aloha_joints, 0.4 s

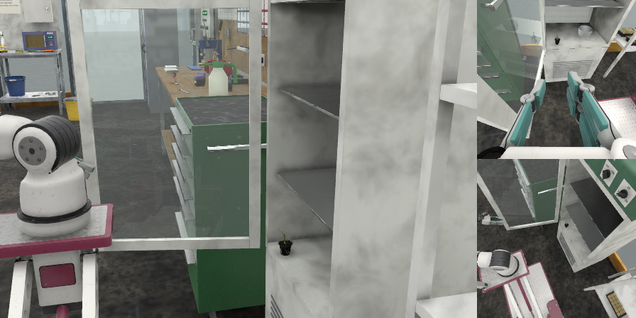R joints -67 84 -73 107 24 57 -91, 705 -39 325, -16 -85 -51, -99 15 5, 35. Torso joints 408. Camera -878 -195 814, 93 -21 -29, -22 -98 -1
[-1.167, 1.461, -1.274, 1.863, 0.416, 0.993, -1.583, 0.29, 0.408]

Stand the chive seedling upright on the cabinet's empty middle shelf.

[-1.075, 1.485, -1.171, 2.059, 0.510, 0.665, -1.681, 0.33, 0.408]
